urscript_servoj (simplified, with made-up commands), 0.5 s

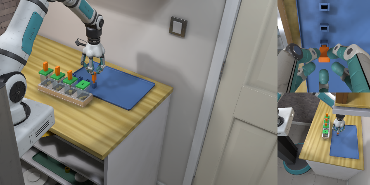R joints 1 38 93 0 49 61, 641 -6 110, 0 0 -100, 48 -88 0, 29, tips 0 -23 147, 22 -7 146, 13 18 146, -13 18 146, -22 -7 146. Torso joints 739. Base. Camera -540 -639 894, 79 26 -56, 36 -93 8
servoj([0.0118, 0.6713, 1.6165, 0.0009, 0.8548, 1.0634])
rq_move(208)
set_thumb([0.000, -0.023, 0.147])
set_index([0.022, -0.007, 0.146])
set_middle([0.013, 0.018, 0.146])
set_ring([-0.013, 0.018, 0.146])
set_little([-0.022, -0.007, 0.146])
set_torso([0.739])
set_base([0.000, 0.000, 0.0000])

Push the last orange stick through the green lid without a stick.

servoj([0.0108, 0.7058, 1.6207, 0.0015, 0.8129, 1.0651])
rq_move(232)
set_thumb([0.000, -0.013, 0.147])
set_index([0.014, -0.004, 0.147])
set_middle([0.010, 0.013, 0.146])
set_ring([-0.009, 0.013, 0.146])
set_little([-0.015, -0.004, 0.146])
